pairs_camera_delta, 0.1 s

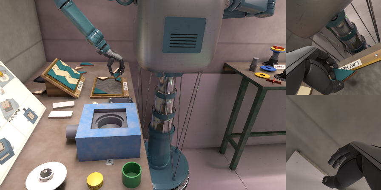R 401 -392 1372, -5 88 47, -13 -47 87, 32, tips 15 23 124, 24 70 125, 7 70 126. L -151 -125 1064, -6 88 46, -89 16 -42, 22, tips 16 -24 124, 24 -72 126, 6 -50 124. Base. Camera 490, 5 -88 -47

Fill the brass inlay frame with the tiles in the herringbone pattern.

R: position x=+0 y=+0 z=+0 thumb thumb_x=+0 thumb_y=+0 thumb_z=+0 index index_x=+0 index_y=+0 index_z=+0 middle middle_x=+0 middle_y=+0 middle_z=+0 | L: position x=+18 y=+30 z=-8 rotation rx=+1.3 ry=-16.2 rz=-8.9 grip=-15 thumb thumb_x=+0 thumb_y=-13 thumb_z=-3 index index_x=-2 index_y=+11 index_z=-2 middle middle_x=+0 middle_y=+0 middle_z=+0 | base forward=+0 left=+0 turn_left=+0.0
